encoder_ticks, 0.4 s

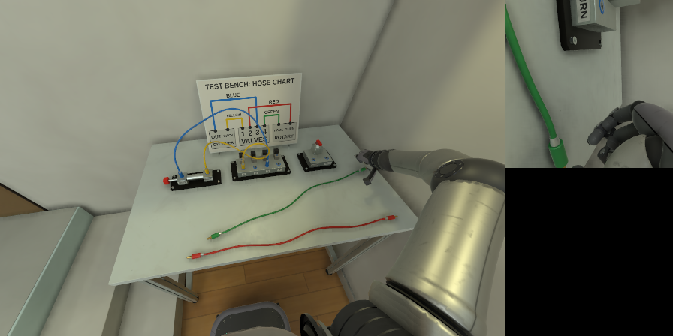R joints 123 50 -4 66 30 -4 -108, 555 -559 31, 12 -52 -84, 97 23 0, 14, tips 14 20 90, 14 59 91, 5 36 62, -9 34 55. Torso joints 760. Base. Camera 128 -14 581, 66 -10 -74, -15 -99 0
3447,2616,2003,2796,2389,1997,817,14,14,20,90,14,59,91,5,36,62,-9,34,55,760,0,0,2048

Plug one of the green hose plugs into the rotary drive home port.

3355,2655,2104,2748,2367,2015,789,15,15,20,90,14,59,91,5,37,62,-8,34,55,760,0,0,2048
